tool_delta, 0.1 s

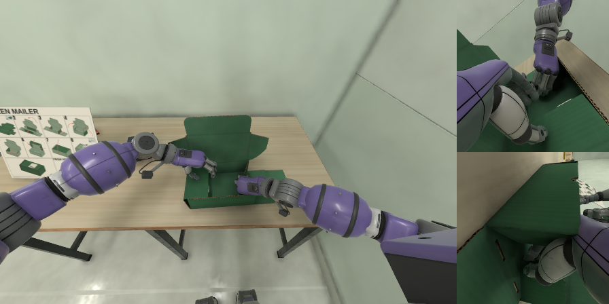R 62 548 349, -8 64 76, -99 -1 -10, 0, tips 15 40 123, 22 54 125, 6 49 125, -10 43 56. L -89 470 324, 28 96 4, -95 29 -12, 43, tips 15 -19 124, 24 -78 126, 7 -77 125, -10 -40 66. Base. Camera 571, 0 73 69, 100 0 0

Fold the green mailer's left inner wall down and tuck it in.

R511498509500493501501t504531484i498483492m499485491r500500500 L498511464509500500505t500505500r500500500 B500500500
